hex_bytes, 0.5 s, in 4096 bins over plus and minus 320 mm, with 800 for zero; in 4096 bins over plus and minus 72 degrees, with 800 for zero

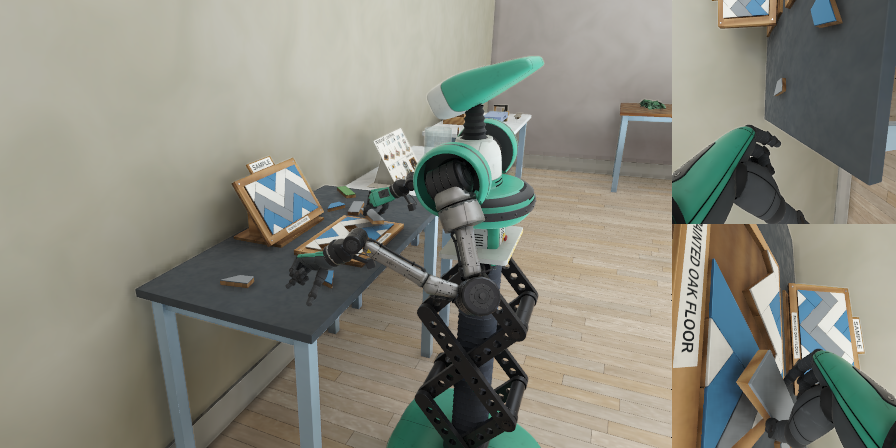R 127 701 2000, -26 78 57, -95 -10 -29, 29, tips 15 16 124, 14 74 125, 7 45 63, -10 43 56, -22 41 51. L -117 661 1256, -55 76 -34, 53 0 -85, 72, tips 15 12 123, 15 -105 124, 6 -43 74, -10 -40 66, -22 -39 60. Base. Camera 773, -1 35 94, 100 3 0

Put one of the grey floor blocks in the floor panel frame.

94DA017927D97FC818DBA800800800800800800800800800800800800800800800800800800800800800414800800800800800800800800800800800800800800800800800800
